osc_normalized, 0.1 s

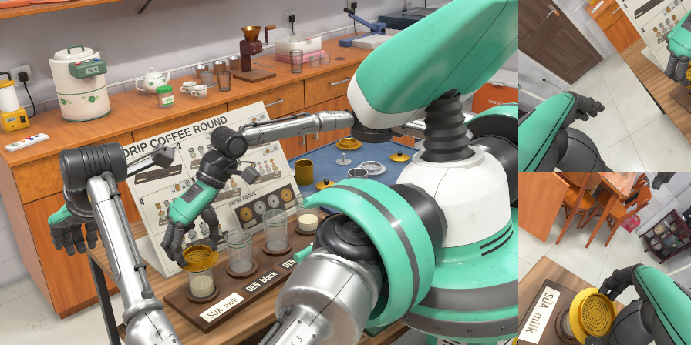R 431 243 118, 1 -1 -100, 9 100 0, 56, tips 15 10 125, 24 82 126, 6 81 125, -10 43 55, -22 42 50. L 349 447 243, 0 0 -100, -100 1 0, 96, tips 15 12 123, 21 -106 124, 4 -106 125, -13 -107 122, -28 -104 102. Base. Camera -327 652 685, 72 -55 -43, -63 -77 -7

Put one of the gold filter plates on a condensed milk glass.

[0.000, 0.000, 0.000, 0.000, 0.000, 0.000, -0.26, 0.000, -0.007, 0.000, 0.001, 0.014, 0.000, 0.000, 0.009, 0.000, 0.000, 0.000, 0.000, 0.000, 0.000, 0.000, 0.000, 0.000, 0.000, 0.000, 0.000, 0.000, -1.00, 0.000, 0.000, 0.000, 0.000, 0.000, 0.000, 0.000, 0.000, 0.000, 0.000, 0.000, 0.000, 0.000, 0.000, 0.000, 0.000, 0.000, 0.000]
